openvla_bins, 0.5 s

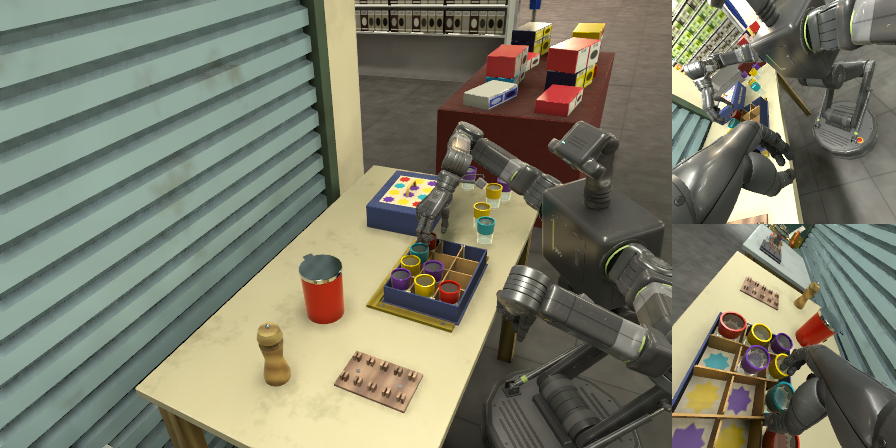R 292 33 1481, 7 85 52, -77 38 -52, 65, tips 15 7 125, 24 87 126, 6 87 126, -10 40 66, -21 39 60. L 392 228 1061, 8 85 53, -30 52 -80, 10, tips 14 -35 124, 24 -59 125, 6 -59 125, -10 -40 66, -22 -39 60. Base. Camera 970, -8 -85 -52

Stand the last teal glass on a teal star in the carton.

140 97 182 124 70 92 179 128 128 128 128 129 128 128 129 128 128 128 128 128 128 128 128 128 128 128 128 128 26 128 128 128 128 128 128 128 128 128 128 128 128 128 128 128 128 128 128
